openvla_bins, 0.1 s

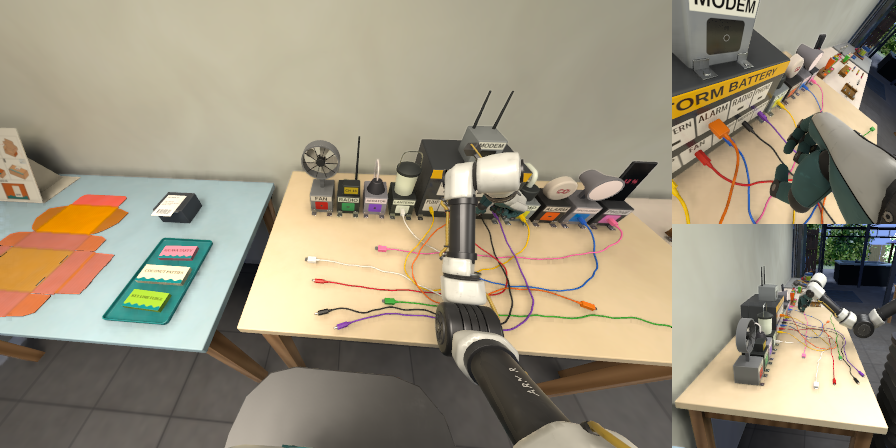R 417 -31 623, 1 52 85, 97 -22 12, 7, tips 18 31 106, 18 63 107, 6 43 74, -10 40 66, -22 39 59. Base. Camera 582, -1 -68 -74

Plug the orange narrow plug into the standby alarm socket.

130 134 126 117 124 119 24 128 128 128 128 128 128 128 128 128 128 128 128 128 128 128 128 128 128
